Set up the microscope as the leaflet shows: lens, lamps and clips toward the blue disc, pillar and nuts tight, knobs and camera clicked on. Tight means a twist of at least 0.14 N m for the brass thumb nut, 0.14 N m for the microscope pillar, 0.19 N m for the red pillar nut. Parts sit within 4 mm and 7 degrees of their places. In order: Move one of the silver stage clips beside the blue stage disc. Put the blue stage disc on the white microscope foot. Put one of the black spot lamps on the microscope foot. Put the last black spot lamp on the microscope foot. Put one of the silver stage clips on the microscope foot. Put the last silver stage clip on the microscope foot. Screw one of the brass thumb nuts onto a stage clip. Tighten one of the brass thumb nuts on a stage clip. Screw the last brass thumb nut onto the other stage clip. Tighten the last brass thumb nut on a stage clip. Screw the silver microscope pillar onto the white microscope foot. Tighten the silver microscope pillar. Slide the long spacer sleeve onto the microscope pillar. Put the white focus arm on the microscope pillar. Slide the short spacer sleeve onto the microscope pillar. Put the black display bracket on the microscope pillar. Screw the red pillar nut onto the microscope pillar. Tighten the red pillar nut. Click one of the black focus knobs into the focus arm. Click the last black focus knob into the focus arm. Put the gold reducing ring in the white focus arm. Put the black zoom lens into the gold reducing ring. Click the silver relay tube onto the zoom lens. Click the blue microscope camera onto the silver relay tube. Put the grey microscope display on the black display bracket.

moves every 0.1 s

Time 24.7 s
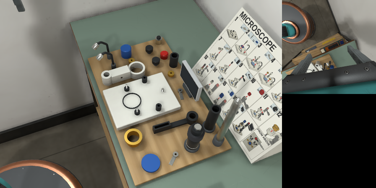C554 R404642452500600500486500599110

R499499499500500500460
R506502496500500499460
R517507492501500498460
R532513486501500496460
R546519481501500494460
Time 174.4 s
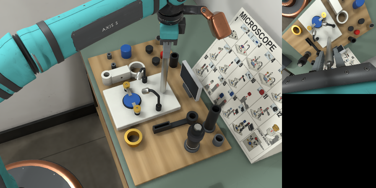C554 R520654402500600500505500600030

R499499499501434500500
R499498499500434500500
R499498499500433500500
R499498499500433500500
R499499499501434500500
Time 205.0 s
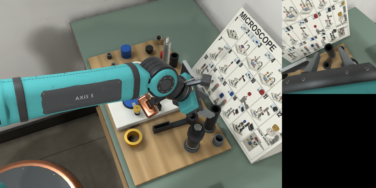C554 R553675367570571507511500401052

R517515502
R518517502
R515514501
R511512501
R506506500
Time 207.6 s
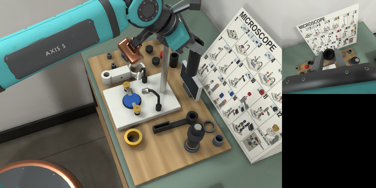C554 R539628387569571517525500403033

R469444527500495500500
R469444527500495499500
R469452527500494499500
R470467527501494500500
R476486522501494500500
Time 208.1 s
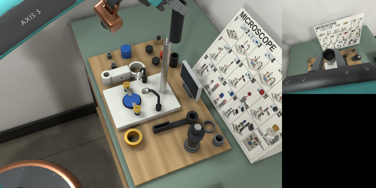C554 R526607399567571522532500405033

R485502513
R493510505
R498508500500499500500
R499503499
hold
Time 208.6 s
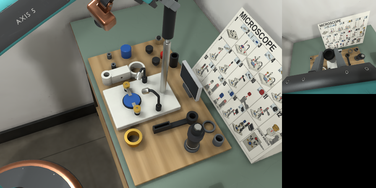C554 R522609403566571525536500407033

hold
R498500499
R498502498
R498507498
R499511498
R499513499
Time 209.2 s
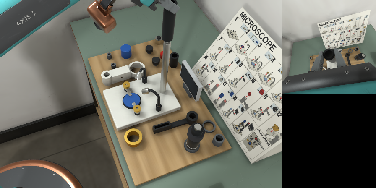C554 R522612403566571525536500407033

R499512499
R499509499
R499506499
hold
hold
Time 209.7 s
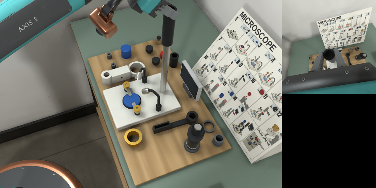C554 R522616403566571525536500407033

hold
R498510499
R498523499
R499538499
R499546499
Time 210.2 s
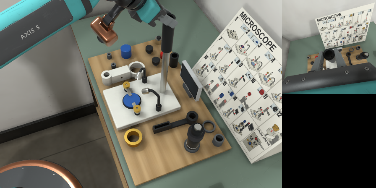C554 R522623403566570525536500407033

R499551499
R498552499
R498552499
R498552499
R499553499
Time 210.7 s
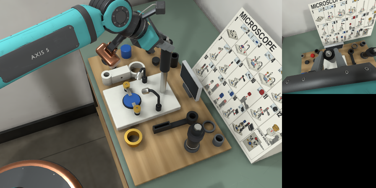C554 R522648403566570525536500407033

R499553499
R499553499
R498551499
R498547499
R498540499
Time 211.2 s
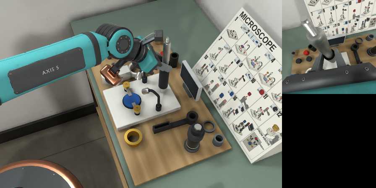C554 R522671403566570525536500407033

R499529499
R499518499
R499508499
hold
R499500499
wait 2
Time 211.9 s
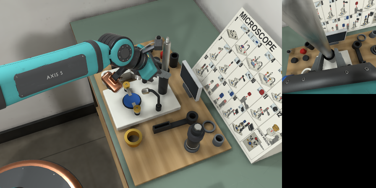C554 R522678403566571525536500407033

R499500499500500500513
hold
R499499499
hold
R495493497500500500515
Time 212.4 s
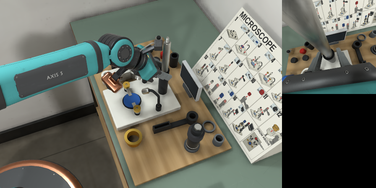C554 R522678403566571525536500407046

R487485495501501500500
R481477494505508505500
R478472494513519513500
R479476499520529521500
R480483504523535524500
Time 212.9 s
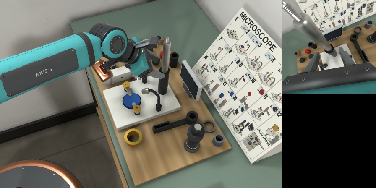C554 R515670401561576523517515403061

R480493509522539525500
R479501512521541524500
R479507514519542524500
R479510515517543523500
R479513516515544522500
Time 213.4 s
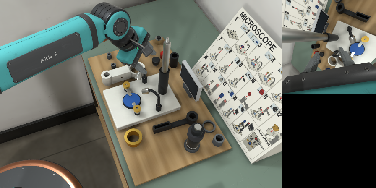C554 R507670406543589516450538422061

R479514517513545521500
R478514517511546520500
R478514517509546520500
R478513517507547519500
R478513517505548518500
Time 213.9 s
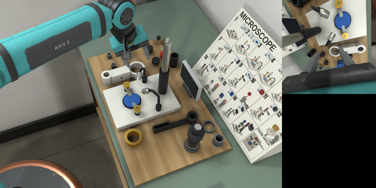C554 R499676413524597509407526474061

R478513517502548517500
R478514516500548516500
R480517514498549516500
R481519513496549515500
R483522512494549514500
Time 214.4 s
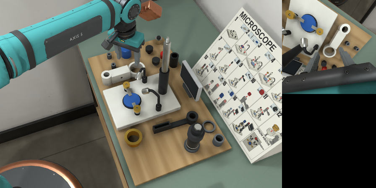C554 R489684421500600500414500552061

R485526509492549513500
R488527506491544511500
R492525503491536509500
R495518501493524506500
hold
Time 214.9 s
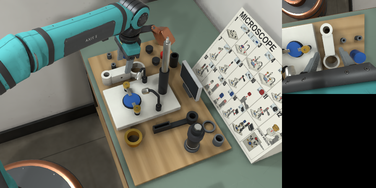C554 R485694424483598493457499590061

R499502499499504501500
hold
hold
R498505499500500500488
R496512499
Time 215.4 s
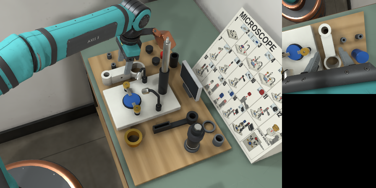C554 R484696424480598492463500593049

R495519498
R494521498
R495519497
R496513498
R498507498
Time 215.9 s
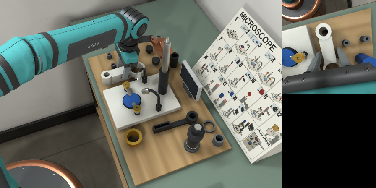C554 R483705424480598492463500593049

R499502499500501499460
R499500499500501499460
R499499499500500500464
hold
R499497499
R499487499500495500500
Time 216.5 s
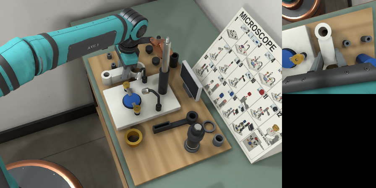C554 R483706423480598492464500593036

R499474499500489500500
R500456498501478499500
R500442497500468500500
R501434497500461500500
R501432497500459500500
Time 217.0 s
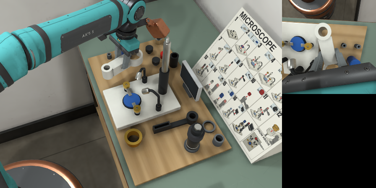C554 R483688423485598486434500575036

R502433496500458500500
R503433494500456500500
R507436491500453500500
R510439488500451500500
R513444484499449500500
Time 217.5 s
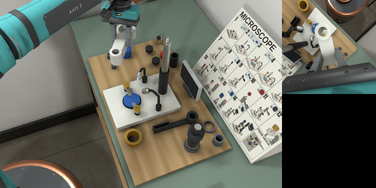C554 R485663421496598480403500523036

R515448481499449500500
R517452478499449500500
R519456476500449500500
R521460474500448500500
R521462473500448500500
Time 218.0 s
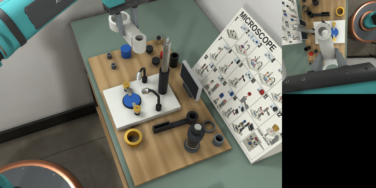C554 R493641412512598484419500442036

R522463473499449499500
R522465474499449499500
R521468474499449499500
R519474475499449500500
R515489479499449500500
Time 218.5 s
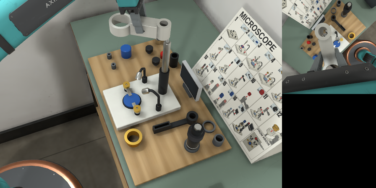C554 R502628402520598496476501403036

R512503484500452499500
R507513490500462499500
R503515494500475499500
R500510498500487500500
R499505499500495500500
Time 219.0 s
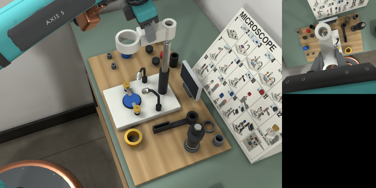C554 R506631397519598508535500406036

hold
hold
hold
R499500499
R500502499
R500507499500499500500
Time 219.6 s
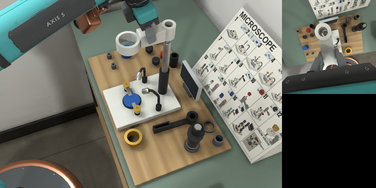C554 R507633397519598508536500407036

R499511499
R499512499
R499510499
R499508498
R499506498
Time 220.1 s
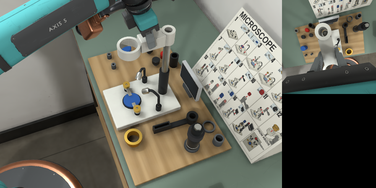C554 R507638397519598508537500407036

R498503498
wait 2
R499498499
hold
R499499499
R499508499
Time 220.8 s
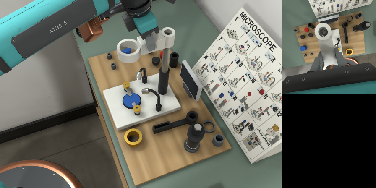C554 R507639397519598508537500407036

R499520499
R499533499
R499542499
R499547499
R499548499
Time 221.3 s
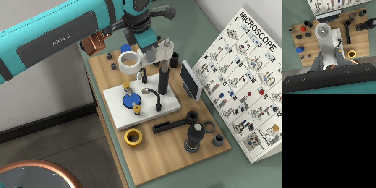C554 R507654397519598508537500407036

R499543499
R499535499
R499525499
R499515499
R499507499
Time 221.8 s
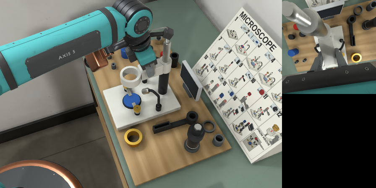C554 R507669397519598508537500407036

R499501499
hold
hold
R499500499500500500512
hold
